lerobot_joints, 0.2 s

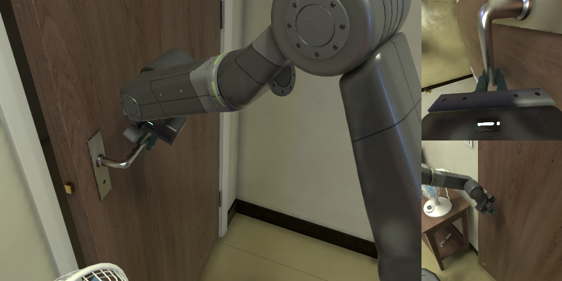R joints 60 41 76 -7 34 77, 319 -608 1001, 18 -45 -87, 70 -56 43, 16. Torso joints 461. Camera 434 118 1544, -27 -75 -60, -94 34 -1
{"j1.pos": 60.0, "j2.pos": 41.2, "j3.pos": 75.7, "j4.pos": -6.9, "j5.pos": 34.4, "j6.pos": 76.7, "grip.pos": 14, "t1.pos": 460.9}

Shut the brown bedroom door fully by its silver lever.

{"j1.pos": 58.6, "j2.pos": 43.6, "j3.pos": 71.6, "j4.pos": -9.7, "j5.pos": 36.7, "j6.pos": 83.0, "grip.pos": 0, "t1.pos": 461.0}
